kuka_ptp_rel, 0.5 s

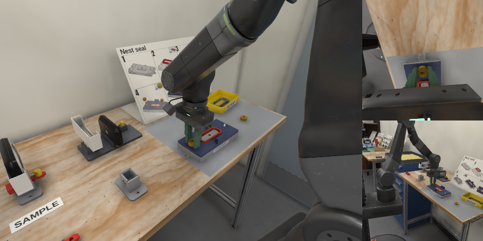R joints -14 29 103 0 48 -89, 461 34 46, 0 0 -100, 97 23 0, 25. Torso joints 449. Base. Camera 42 321 440, 73 -43 -53, -49 -87 2

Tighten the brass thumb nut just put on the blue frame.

PTP_REL {A1 -0.01, A2 -0.05, A3 0.11, A4 0.16, A5 -0.09, A6 63.70}
GRIP(0.0)
